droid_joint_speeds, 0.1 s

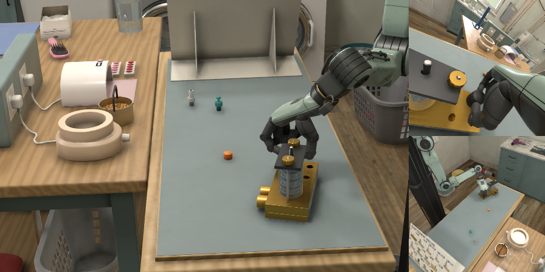R joints -41 3 106 -39 -105 78, 474 182 70, 1 0 -100, 67 -75 0, 16, tips 20 31 128, 23 80 130, 8 52 83, -14 49 75. Torso joints 793. Base. Camera 1059 1447 808, -26 -86 -44, -95 31 -3

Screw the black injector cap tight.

[0.00, 0.00, -0.01, 0.00, 0.01, 0.01, 0.99, 0.000, 0.000, 0.000, 0.000, 0.000, 0.000, 0.000, 0.000, -0.013, 0.000, 0.000, 0.000, 0.000, 0.000, 0.000, 0.00]
